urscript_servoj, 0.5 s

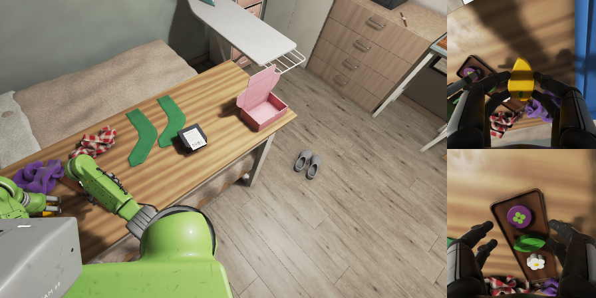R joints -36 11 43 50 135 125 54, 498 96 67, 6 2 -100, -46 89 -1, 93, tips 19 -55 147, 18 54 147, -18 54 147, -18 -53 147. L joints 13 -37 84 73 119 151 15, 430 270 162, 11 0 -99, 0 100 0, 35, tips 19 26 146, 18 -25 146, -18 -26 146, -18 26 146. Torso joints 727. Base. Camera -11 -226 1057, 49 -21 -85, -31 -95 5
servoj([-0.6215, 0.1865, 0.7556, 0.8769, 2.3566, 2.1874, 0.9417]) # right
rq_move(68) # right
set_thumb([0.019, -0.055, 0.147]) # right
set_index([0.018, 0.054, 0.147]) # right
set_middle([-0.018, 0.054, 0.147]) # right
set_ring([-0.018, -0.053, 0.147]) # right
servoj([0.2210, -0.6496, 1.4736, 1.2697, 2.0766, 2.6333, 0.2685]) # left
rq_move(184) # left
set_thumb([0.019, 0.026, 0.146]) # left
set_index([0.018, -0.025, 0.146]) # left
set_middle([-0.018, -0.026, 0.146]) # left
set_ring([-0.018, 0.026, 0.146]) # left
set_torso([0.727])
set_base([0.000, 0.000, 0.0000])

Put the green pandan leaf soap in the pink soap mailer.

servoj([-0.6491, 0.3409, 0.5990, 0.8695, 2.3276, 2.1644, 1.5537]) # right
rq_move(126) # right
set_thumb([0.019, -0.041, 0.147]) # right
set_index([0.018, 0.039, 0.147]) # right
set_middle([-0.018, 0.038, 0.147]) # right
set_ring([-0.018, -0.037, 0.147]) # right
servoj([0.2213, -0.6504, 1.4746, 1.2697, 2.0764, 2.6340, 0.2678]) # left
rq_move(215) # left
set_thumb([0.019, 0.014, 0.142]) # left
set_index([0.018, -0.008, 0.140]) # left
set_middle([-0.018, -0.008, 0.141]) # left
set_ring([-0.018, 0.008, 0.140]) # left
